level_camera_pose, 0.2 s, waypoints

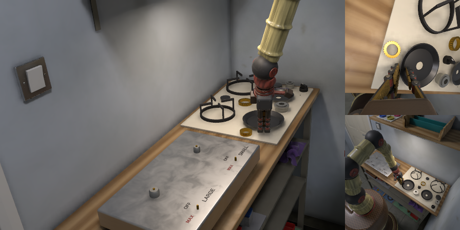R 279 664 1225, 7 94 33, 18 -34 92, 20. Base. Camera 699, -4 43 90, 100 10 0
R570666556507594533518466592020 B500500500

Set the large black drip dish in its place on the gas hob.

R570666556507594533518466592000
